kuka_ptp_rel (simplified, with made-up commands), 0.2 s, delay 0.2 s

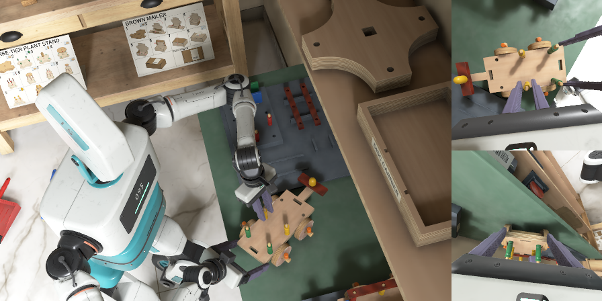R joints 87 41 -110 123 -132 32 -142, 420 22 61, 31 65 -70, -91 42 0, 110. L joints 77 44 -74 116 -102 93 44, 438 152 102, 15 -8 -99, -43 -90 1, 26. Torso joints 289. Base. Camera 735 -601 1587, -27 52 -81, 95 30 -12

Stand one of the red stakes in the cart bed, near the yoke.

R: PTP_REL {A1 0.01, A2 -0.03, A3 0.02, A4 0.01, A5 0.00, A6 0.05, A7 0.02}
R: GRIP(99.7)
L: PTP_REL {A1 1.76, A2 0.62, A3 1.59, A4 0.31, A5 2.41, A6 1.86, A7 -0.19}
L: GRIP(34.5)
